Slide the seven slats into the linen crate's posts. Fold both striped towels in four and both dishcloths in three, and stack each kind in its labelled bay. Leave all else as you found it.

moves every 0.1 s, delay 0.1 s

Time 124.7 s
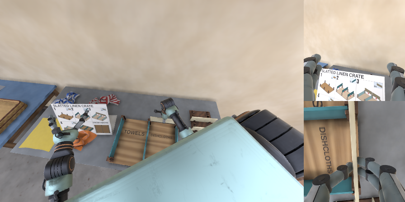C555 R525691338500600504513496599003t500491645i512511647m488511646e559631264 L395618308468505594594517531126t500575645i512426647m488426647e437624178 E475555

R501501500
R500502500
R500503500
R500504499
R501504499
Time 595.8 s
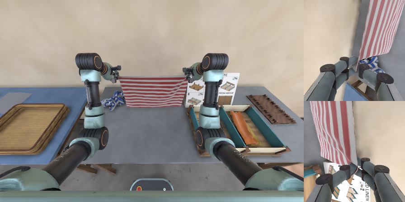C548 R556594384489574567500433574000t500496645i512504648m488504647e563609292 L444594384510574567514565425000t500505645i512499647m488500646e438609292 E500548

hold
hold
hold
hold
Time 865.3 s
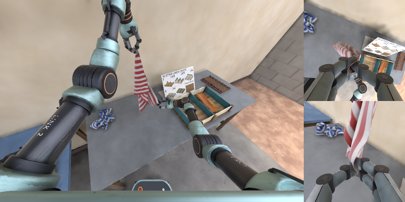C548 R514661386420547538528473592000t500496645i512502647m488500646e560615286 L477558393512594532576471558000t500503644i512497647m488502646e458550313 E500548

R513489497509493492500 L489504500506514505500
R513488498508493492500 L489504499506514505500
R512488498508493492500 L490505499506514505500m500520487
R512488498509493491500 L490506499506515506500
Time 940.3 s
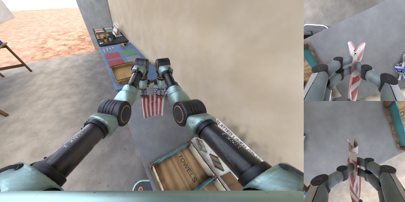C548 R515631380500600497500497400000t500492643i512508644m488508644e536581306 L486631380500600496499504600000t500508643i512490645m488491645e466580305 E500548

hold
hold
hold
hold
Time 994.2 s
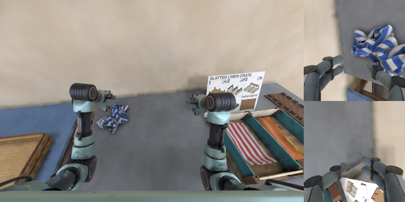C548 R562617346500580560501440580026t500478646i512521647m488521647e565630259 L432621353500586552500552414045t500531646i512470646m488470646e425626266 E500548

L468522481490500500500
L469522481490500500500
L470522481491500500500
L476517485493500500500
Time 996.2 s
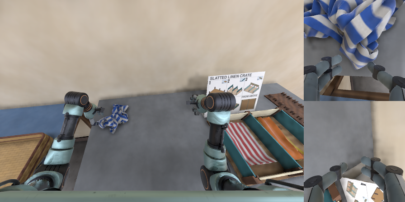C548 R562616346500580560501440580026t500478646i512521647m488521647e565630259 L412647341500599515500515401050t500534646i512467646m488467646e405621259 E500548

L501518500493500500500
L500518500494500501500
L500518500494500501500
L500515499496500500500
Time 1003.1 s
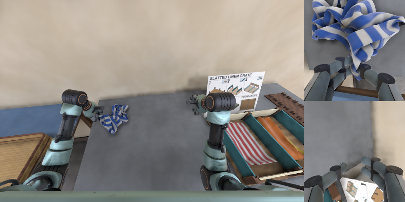C548 R562616346500580560501440580026t500478646i512521647m488521647e565630259 L415639341500597523501523403000t500508646i512492646m488495647e404621259 E500548

hold
hold
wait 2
R500497499 L500496499
R500492499e500492500 L500491499e499492499
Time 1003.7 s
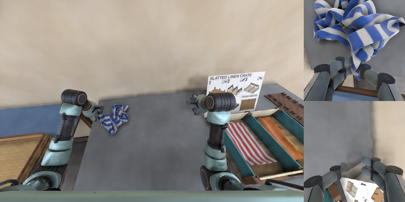C548 R562616346500580560501440580026t500478646i512521647m488521647e565630259 L415639341500597524501524403000t500508646i512492646m488495647e404621259 E500548

R500486499e500485499 L500486499e499485498
R500480499e500480498 L500481499e499480498
R500477498e500478501 L501477499e499478500
R500473499e501477504 L501472500e498477502
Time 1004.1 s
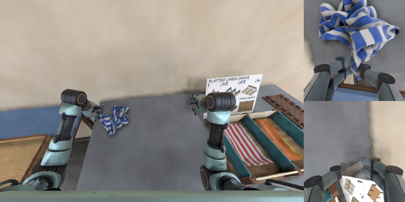C548 R562616346500580560501440580026t500478646i512521647m488521647e565631259 L415638341500597524501524403000t500508646i512492646m488495647e404622259 E500548

R501473499e501477505 L501472500e498477502
R501476499e501478503 L500476499e498478500
R500480499e500480499 L500480498500500500500e499480498
R500479499e499479499 L500480499e499479499
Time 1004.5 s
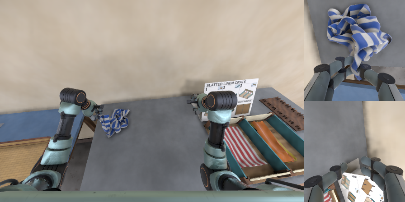C548 R562615346500580560501440580026t500478646i512521647m488521647e565631260 L415637341500597524501524403000t500508646i512492646m488495647e404621259 E500548

R500478499e500478500 L500478499e499478499
R500478499e500479500 L500477499e499478500
R500479499e500479499 L500478499e499479499
R500478499e500479500 L501478499e500479500
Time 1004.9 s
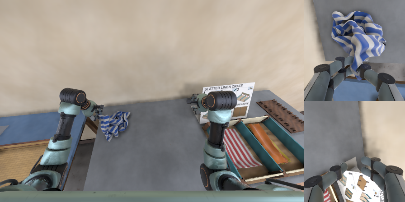C548 R562615346500580560501440580026t500478646i512521647m488521647e565631260 L415637341500597524501524403000t500508646i512492646m488495647e403621259 E500548

R500478499e500479500 L501479499e500479500
R500478499e500479500 L500478499e500479500
R501479499e500479499 L500478499e499478499
R501478498e501479500 L500478499e499478499
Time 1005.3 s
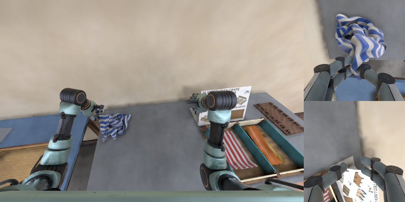C548 R562615346500580560501440580026t500478646i512521647m488521647e565631260 L415637341500597524501524403000t500508646i512492646m488495647e404621259 E500548

R500478498e500479500 L500478499e499479500
R500479499e500479500 L500479499e500479500
R500479499e500479499 L501479499e500479499
R500480499e500479498 L501480499e500479499
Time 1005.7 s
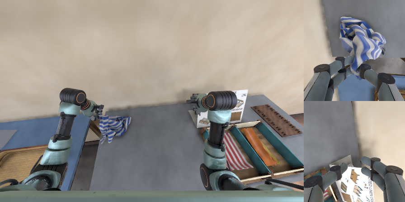C548 R562615346500580560501440580026t500478646i512521647m488521647e565631260 L415637341500597524501524403000t500508646i512492646m488495647e403621259 E500548

R500482499e500479496 L500481499e500479498
R501488498e500484495 L500487499e500484497
R501493498e500492497 Le500492498
R500498499e500498500
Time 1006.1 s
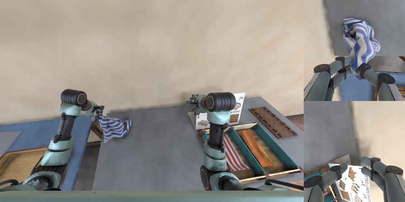C548 R562617346500580560501440580026t500478646i512521647m488521647e565631259 L415639341500597524501524403000t500508646i512492646m488495647e404621259 E500548

hold
hold
hold
hold
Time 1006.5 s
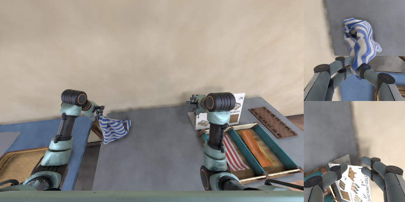C548 R562617346500580560501440580026t500478646i512521647m488521647e565630259 L415639341500597524501524403000t500508646i512492646m488495647e404621258 E500548

B499500499
B492500494
B480500484
R501498496 L501497496 B465500472
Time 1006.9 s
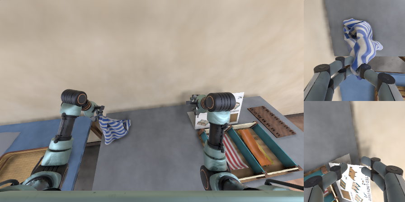C548 R562617345500580560501440580026t500478646i512521647m488521647e565630259 L415639340500597523501523403000t500508646i512492646m488495647e404621257 E500548

B453501463
B444501456
L500498496501500500500 B439501451
B435502447
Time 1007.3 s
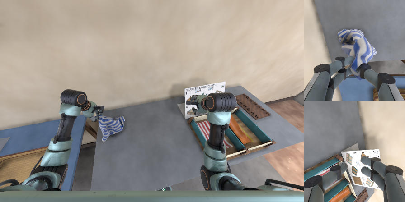C548 R562616345500580560501440580026t500478646i512521647m488521647e564630263 L415638341500597524501524403000t500508646i512492646m488495647e402621260 E500548

B437503449
B441502453
B448501458
B460501467
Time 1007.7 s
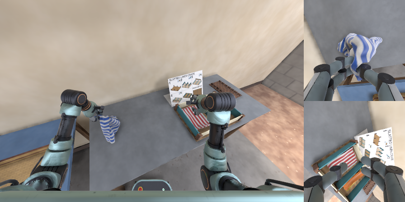C548 R562616346500580561501439580026t500478646i512521647m488521647e565630263 L415639341500597524501524403000t500508646i512492646m488495647e403621260 E500548

B471500476
B485500487
hold
hold
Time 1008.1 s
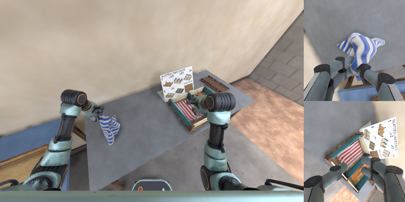C548 R562616346500579561501439579026t500478646i512521647m488521647e565630260 L415638341500597525501525403000t500508646i512492646m488495647e404621260 E500548

hold
hold
hold
hold
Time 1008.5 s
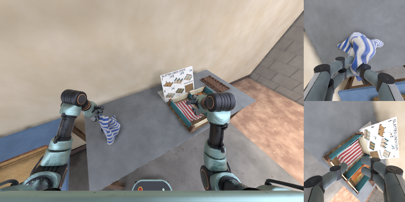C548 R562617346500580560501440580026t500478646i512521647m488521647e565630259 L415639341500597524501524403000t500508646i512492646m488495647e404621258 E500548

hold
hold
hold
hold
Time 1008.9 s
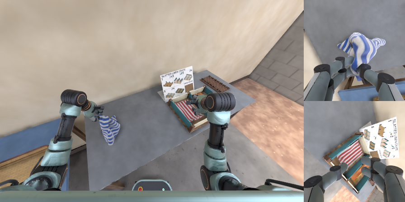C548 R562617346500580560501440580026t500478646i512521647m488521647e565630259 L415639341500597524501524403000t500508646i512492646m488495647e404621258 E500548

hold
hold
hold
hold
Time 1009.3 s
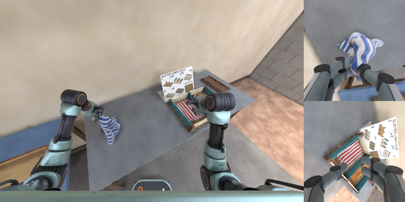C548 R562616346500580560501440580026t500478646i512521647m488521647e565630259 L415639341500597524501524403000t500508646i512492646m488495647e404621258 E500548

hold
hold
hold
hold
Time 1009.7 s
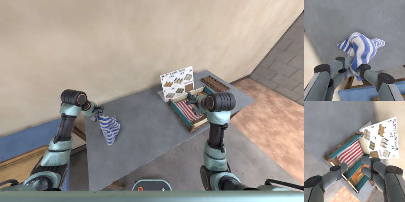C548 R562616346500580560501440580026t500478646i512521647m488521647e565630259 L415639341500597524501524403000t500508646i512492646m488495647e404621258 E500548

hold
hold
hold
hold
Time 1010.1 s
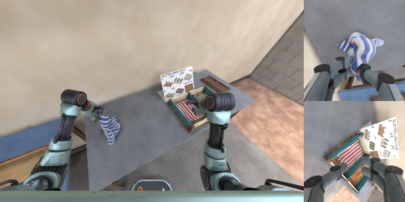C548 R562616346500580560501440580026t500478646i512521647m488521647e565630259 L415639341500597524501524403000t500508646i512492646m488495647e404621258 E500548

hold
hold
hold
hold
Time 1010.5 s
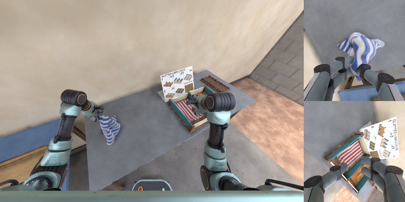C548 R562616346500580560501440580026t500478646i512521647m488521647e565630259 L415639341500597524501524403000t500508646i512492646m488495647e404621258 E500548

hold
hold
hold
hold
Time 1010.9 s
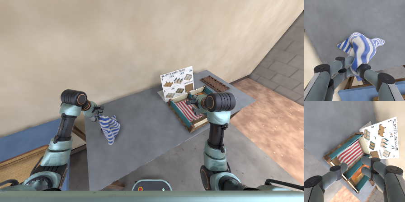C548 R562616346500580560501440580026t500478646i512521647m488521647e565630259 L415639341500597524501524403000t500508646i512492646m488495647e404621258 E500548

hold
hold
hold
hold
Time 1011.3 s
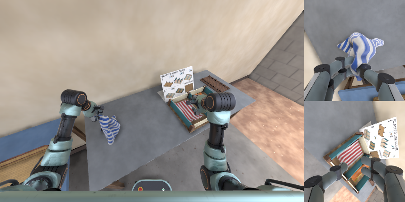C548 R562616346500580560501440580026t500478646i512521647m488521647e565630259 L415639341500597524501524403000t500508646i512492646m488495647e404621258 E500548

R500501499500499501500 L503495502502500499500
R499503499499498503500 L505491507503501498500
R498506499499496505500 L509484513505501497500
R498508499499495507500 L513479517508502496500
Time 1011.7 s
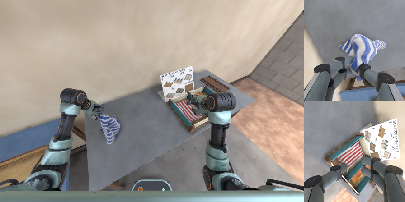C548 R562617346497580560501440580026t500478646i512521647m488521647e568630259 L416636343502596527500527404000t500508646i512492646m488495647e404620259 E500548

R497510499498494508500 L517474522510502495500
R497511498498493510500 L520471525511503495500
R496513499498492511500 L522469527512503494500
R497513499498492511500 L523471526510502495500
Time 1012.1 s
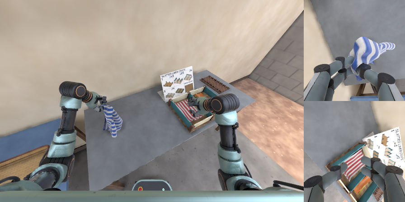C548 R560622346482580557500443582026t500478646i512521647m488521647e582628255 L424625354510591540500541409000t500507646i512492646m488495647e408619266 E500548

R497513499498493510500 L523471527507501496500
R497513500498494510500 L525470528503501498500
R497512501498494510500 L526471528501501499500
R498513500498494510500 L527471528
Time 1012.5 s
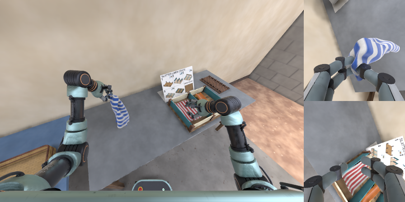C548 R558628346465578551501445584026t500478646i512521647m488521647e594624251 L434613366515587547500548412000t500507645i512492646m488495647e419617278 E500548

R498513500498494510500 L527472527501500499500
R498513501498494509500 L527473525
R497513501498494509500 L528472524501501499500
R496514501498494509500 L530472523
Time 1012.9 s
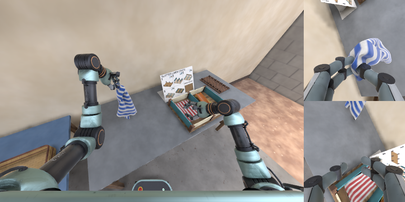C548 R556634347450574545501448586026t500478646i512521647m488521647e600622249 L446602378516587547500548412000t500507645i512492646m488495647e434608293 E500548

R495516502498494510500 L532470522499500500500
R493518504498494511500 L536468522497499500500
R493518506498494511500 L538467522496499501500
R492519507497494510500 L539466521495500501500
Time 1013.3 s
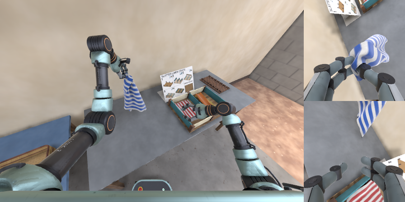C548 R554641348436567538501451587026t500478646i512521647m488521647e599622249 L460589388517588544500545411000t500507645i512492646m488495647e447595303 E500548

R491519507497494510500 L536468520495500501500
R490518507497495510500 L531471517495499501500
R492513507497498510500 L522479510496499501500
R492510506495501511500 L515483506496499501500
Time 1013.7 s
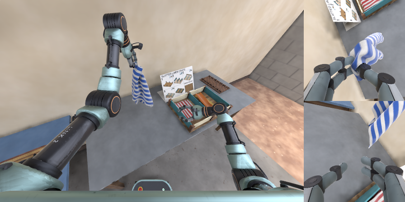C548 R550648351424558529501455590026t500478646i512521647m488521647e593624254 L474577396514592537500537407000t500507645i512492646m488495647e456573310 E500548

R493509504493505511500 L509489502496500501500
R493508504492508511500 L507490500497500500500
R494507504492510511500 L507492498497500500500
R494507504492510512500 L507492496497500501500
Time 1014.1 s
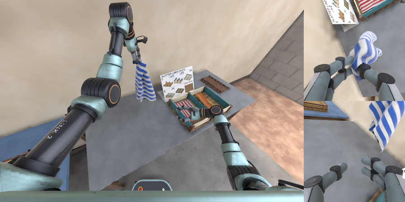C548 R547652354417547530515466593026t500478646i512521647m488521647e590625257 L479572397513594532500532405000t500507645i512492646m488495647e458561312 E500548

R494507504492510512500 L507492494497500501500
R495506504492510512500 L507493493496499501500
R495504503492510511500 L507494492496499500500
R495504503492509511500 L506496491496500500500
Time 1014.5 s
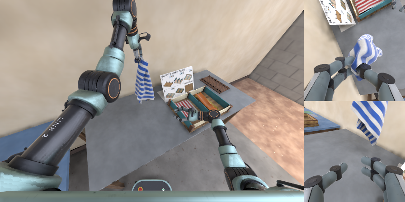C548 R545655356415537538533482593026t500478646i512521647m488521647e587626255 L482570395511596526500527404000t500507645i512492645m488495647e460554312 E500548

R495503503492508510500 L505497490497500500500
R496501502494507509500 L505498491497500501500
R498500501496506507500 L504499493
R499500500497504504500 L502498494499500500500
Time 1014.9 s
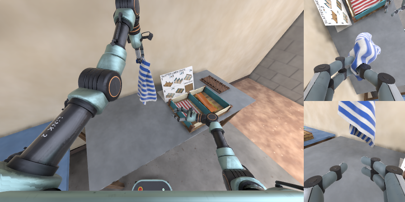C548 R543656358415529544545497589026t500478646i512521647m488521647e585627254 L485569392510597522500522402000t500507645i512492645m488495647e461552312 E500548

L500499496499500500500
hold
hold
hold
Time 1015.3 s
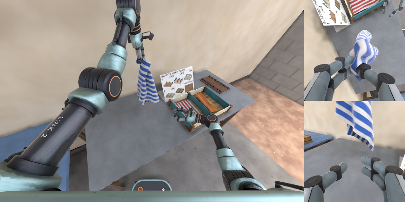C548 R543656358415528545547500588026t500478646i512521647m488521647e585628253 L485569391510597521500521402000t500507645i512492645m488495647e462551312 E500548

hold
hold
hold
hold
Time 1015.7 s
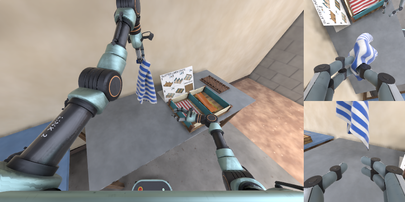C548 R543656358415528545547500588026t500478646i512521647m488521647e585628253 L485569391510597521500521402000t500507645i512492645m488495647e462551312 E500548

hold
hold
hold
hold
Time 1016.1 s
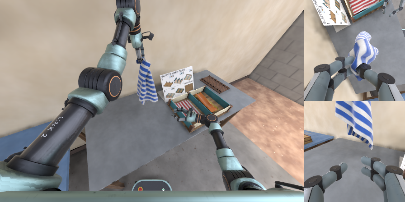C548 R543656358415528545547500588026t500478646i512521647m488521647e585628253 L485569391510597521500521402000t500507645i512492645m488495647e462551312 E500548

hold
hold
hold
hold
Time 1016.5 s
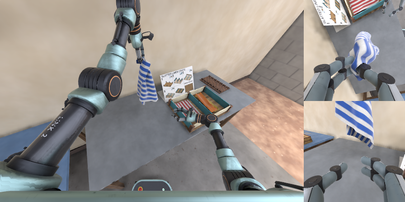C548 R543656358415528545547500588026t500478646i512521647m488521647e585628253 L485569391510597521500521402000t500507645i512492645m488495647e462551312 E500548

hold
hold
hold
hold
